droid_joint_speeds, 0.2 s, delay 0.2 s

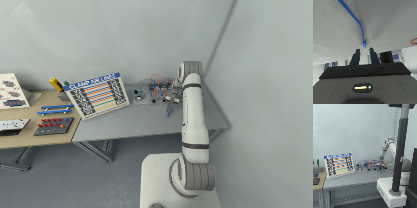R joints 4 57 87 13 77 11, 526 16 42, -61 27 -74, -39 -92 -1, 29. Torso joints 528. Base. Camera 1 147 755, 65 -3 -76, -4 -100 0

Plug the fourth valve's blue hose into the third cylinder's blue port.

[0.00, 0.15, -0.10, 0.02, 0.06, -0.01, 0.74, 0.000, 0.000, 0.000, 0.00]
